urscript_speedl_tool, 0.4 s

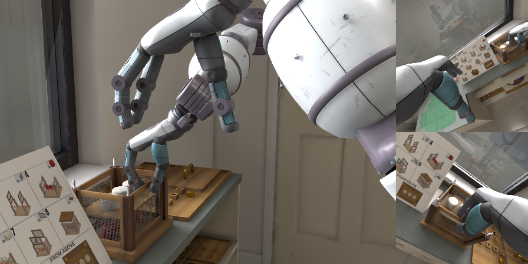R -124 392 1129, -5 100 1, -95 -5 30, 17, tips 21 39 154, 34 77 154, 9 76 155. L -26 133 664, 0 100 -1, 94 0 -33, 119, tips 21 14 152, 30 -130 154, 6 -130 154. Base. Camera 543, 0 23 97, 100 0 0

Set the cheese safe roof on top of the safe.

speedl(in_tool([-0.020, 0.006, -0.091, 0.00, 0.00, 0.00]), a=5) # right
rq_move(217) # right
set_thumb([0.000, 0.000, 0.000]) # right
set_index([0.000, 0.000, 0.000]) # right
set_middle([0.000, 0.000, 0.000]) # right
speedl(in_tool([0.000, 0.000, 0.000, 0.00, 0.00, 0.00]), a=5) # left
rq_move(0) # left
set_thumb([0.000, 0.000, 0.000]) # left
set_index([0.000, 0.000, 0.000]) # left
set_middle([0.000, 0.000, 0.000]) # left
set_base([0.000, 0.000, 0.000])
